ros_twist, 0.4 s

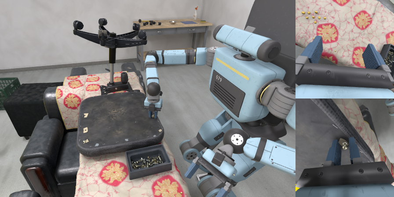R 519 -77 87, 0 0 -100, -89 46 0, 22. L 514 482 228, 70 30 -64, 39 -92 0, 94. Camera 748 767 753, -19 -82 -54, -97 23 0

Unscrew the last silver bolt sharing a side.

right_twist: {linear: {x: 0.000, y: -0.002, z: -0.003}, angular: {x: 0.00, y: -0.01, z: -1.91}}
right_gripper: {position: 0.022}
left_twist: {linear: {x: 0.000, y: 0.000, z: 0.000}, angular: {x: 0.00, y: 0.00, z: 0.00}}
left_gripper: {position: 0.094}
